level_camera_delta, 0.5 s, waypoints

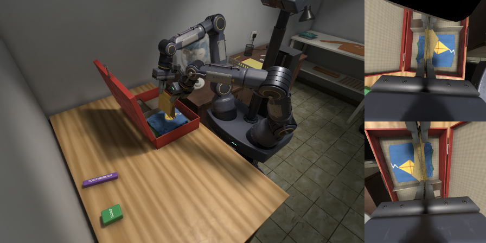R -99 575 902, -16 97 -19, -77 -24 -59, 3. L -35 573 818, -45 86 24, 78 24 59, 4. Base. Camera 802, 1 66 75, 100 -2 0

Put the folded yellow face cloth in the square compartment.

R375522656495500506497 L377520656495500507501 B500500500
